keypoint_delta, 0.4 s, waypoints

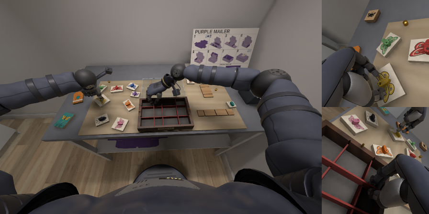R -40 480 376, -8 100 -3, -100 -8 -4, 0, tips 15 40 124, 23 52 126, 7 53 125, -10 42 56, -22 42 51. L -354 467 409, 1 100 0, 75 -1 -67, 14, tips 15 -26 124, 15 -66 126, 6 -44 74, -10 -40 66, -21 -39 60. Base. Camera 523, 0 81 58, 100 0 0

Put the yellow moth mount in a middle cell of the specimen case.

R501511500500500500500500500t502515495i498491496m499493497r500500501l500500500 L501500500502500497496500503i500500500m500500500r500501500l501500500 B500500500
